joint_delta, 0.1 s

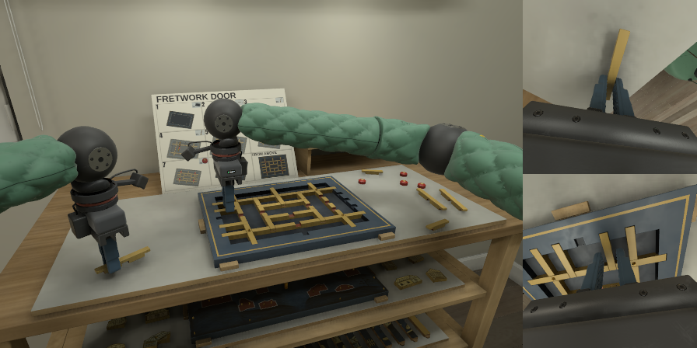R joints 88 15 -81 93 88 -99 -11, 750 134 47, 0 0 -100, 100 -1 0, 21. L joints 108 73 -103 126 96 -90 -11, 601 380 42, 0 0 -100, -89 -45 0, 11. Torso joints 451. Base. Camera 65 253 416, 88 -26 -39, -29 -96 -1

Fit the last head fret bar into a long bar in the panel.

R514520505518519492546500 L537475490500530492562489 T498 B500500499
